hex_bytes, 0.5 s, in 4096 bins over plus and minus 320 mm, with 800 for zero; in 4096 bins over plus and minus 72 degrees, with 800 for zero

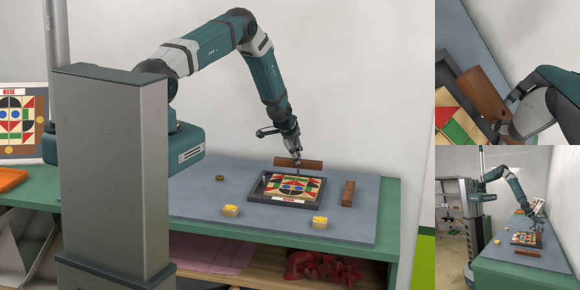R 279 729 1938, 33 94 -8, 24 0 97, 13, tips 15 28 124, 16 67 126, 7 45 63. Base. Camera 821, 1 33 94, 100 -2 0

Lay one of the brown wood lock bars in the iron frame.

8127FF84B7FC819827FFF800800800800800800800800800800800800
